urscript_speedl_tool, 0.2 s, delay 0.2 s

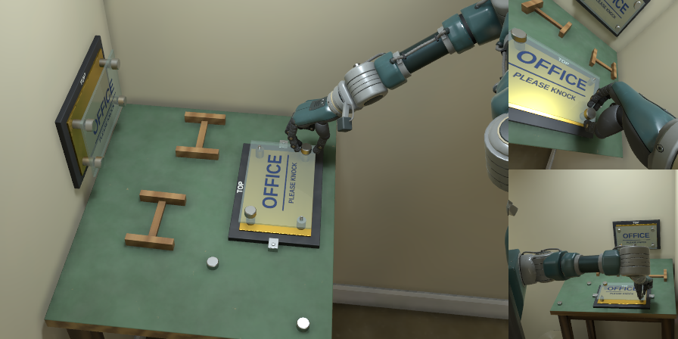R 131 1010 1014, 1 100 1, -95 0 31, 26, tips 15 26 124, 24 67 126, 6 68 126, -10 41 64, -22 39 58. Base. Camera 1919, 1 73 68, 100 -1 0

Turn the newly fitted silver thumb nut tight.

speedl(in_tool([-0.002, -0.001, -0.002, 0.00, 0.00, -0.34]), a=5)
rq_move(185)
set_thumb([0.000, 0.000, 0.000])
set_index([0.000, 0.000, 0.000])
set_middle([0.000, 0.000, 0.000])
set_ring([0.000, 0.000, 0.000])
set_little([0.000, 0.000, 0.000])
set_base([0.000, 0.000, 0.00])
